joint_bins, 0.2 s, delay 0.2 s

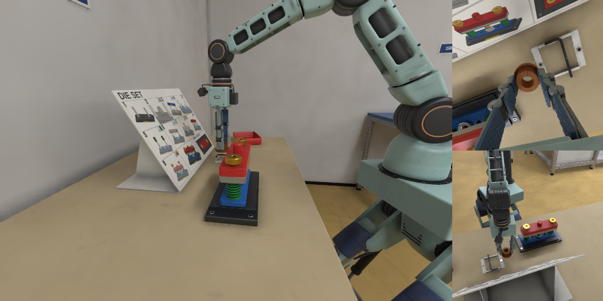R joints 21 30 -3 85 2 65 -3, 531 -209 88, 1 0 -100, -36 -93 0, 37. Torso joints 254. Base. Camera 565 467 272, -7 -95 -30, -100 7 -1

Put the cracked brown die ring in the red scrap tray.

141 132 122 123 132 129 124 0 128 128 128 128
